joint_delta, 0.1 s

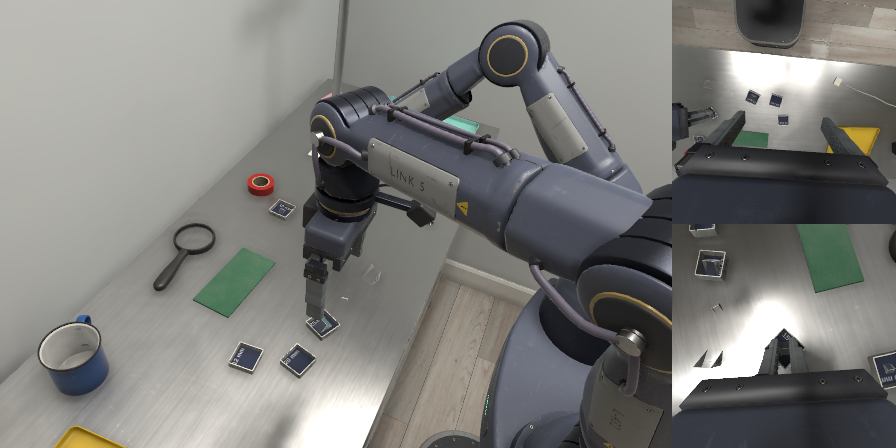R joints 2 51 -9 85 25 42 75, 558 -149 24, 10 49 -87, 98 -21 0, 14. L joints -21 18 2 93 -20 78 29, 426 130 278, 0 0 -100, 0 100 0, 110. Torso joints 499. Camera 275 555 780, 26 -69 -68, -91 -42 8

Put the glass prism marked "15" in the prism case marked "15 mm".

R500500500500500500500505
